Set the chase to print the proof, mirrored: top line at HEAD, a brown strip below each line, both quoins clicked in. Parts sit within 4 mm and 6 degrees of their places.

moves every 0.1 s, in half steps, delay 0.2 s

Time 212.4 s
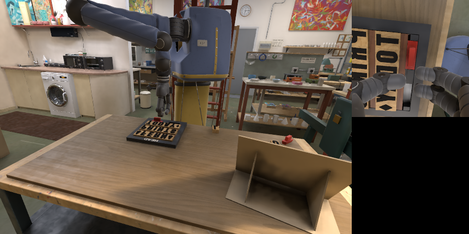C521 R494582454500600500518500598013t500481658i515517660m485517660e395459471

R614498472500484500500e602492414
R614496472498484500500e601488422
R614494472498482498500e604494432
R614496472500482498500e601496440
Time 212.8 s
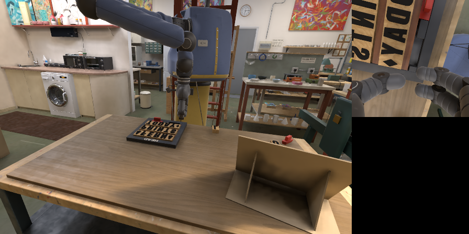C521 R519581446499600500506500600016t500481658i515518660m485519660e420456449

R614498472500484498500
R616498472498484500500
R616500472498482500500
R616498470498482498500e602500464
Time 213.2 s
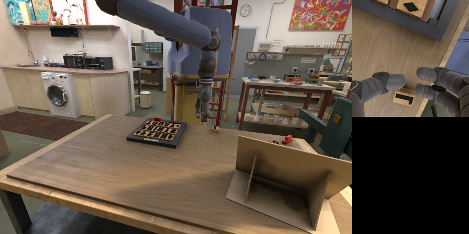C521 R544581440499600500492500600016t500481658i515519660m485519660e445455436

R614498472498484498500e600498470
R612498472498484500500e601502474
R614498472500484500500e603504479
R616500472500484498500e604506483
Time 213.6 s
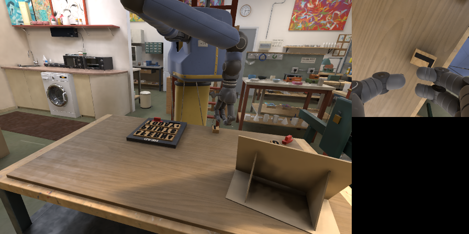C521 R569582432499600500479500598016t500481658i515519660m485519660e471455428

R616500470498482498500
R614502470498482498500
R614504472498484500500
R614500472498484500500
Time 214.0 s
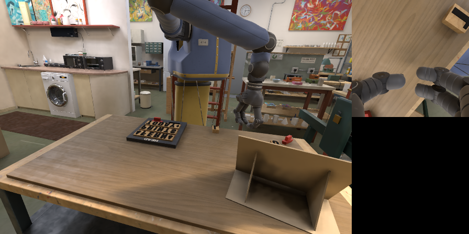C521 R595582425500600501466499594016t500481658i515519660m485519660e495456425

R614500472498484498500e610502510
R612502472498484498500e607502513
R601502474496484498500e595514514
R585502479496486498500e581514515
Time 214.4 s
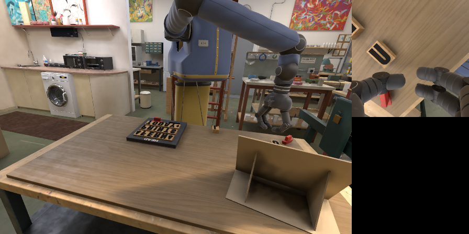C521 R620583418499600501455499589016t500481658i515519660m485519660e520457427

R554508488498492500500e557514512
R527506495e531508507
R510502499e508510501
R502498500498500498500e502506500
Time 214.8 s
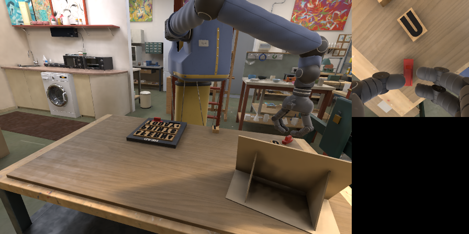C521 R633585415499600501449499586016t500481658i515519660m485519660e533458429

hold
hold
R502502502500498500500
R502510504500496500500
